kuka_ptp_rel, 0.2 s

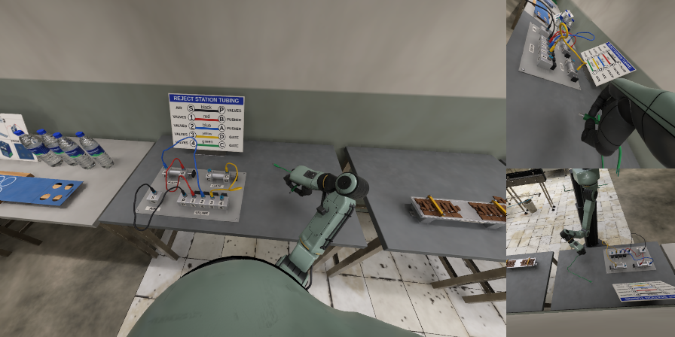R joints 58 22 116 56 -112 -57, 473 -298 139, 28 -1 -96, 83 51 23, 0, tips 23 42 128, 25 66 131, 8 54 75, -13 52 67. Torso joints 608. Base. Head -15 48. Camera 106 -21 737, 65 -17 -74, -26 -97 0

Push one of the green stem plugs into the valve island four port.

PTP_REL {A1 4.54, A2 -8.07, A3 7.26, A4 7.35, A5 0.05, A6 -11.07}
